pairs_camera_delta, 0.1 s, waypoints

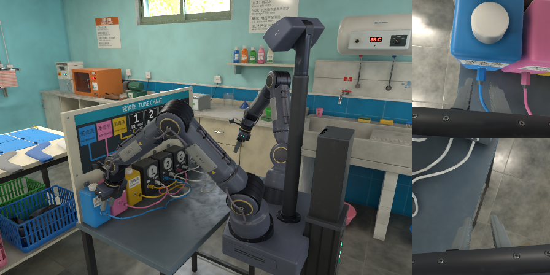R 171 68 1665, -34 87 34, 17 -30 94, 30. L -386 263 1128, -34 80 50, 54 -26 80, 27. Base. Camera 691, -1 -95 -31

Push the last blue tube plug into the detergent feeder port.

R: position x=+1 y=+0 z=+0 rotation rx=+0.0 ry=+0.2 rz=-0.1 | L: position x=+14 y=-17 z=-23 rotation rx=+0.1 ry=+0.1 rz=+0.1 grip=+23 | base forward=+1 left=+0 turn_left=-0.1
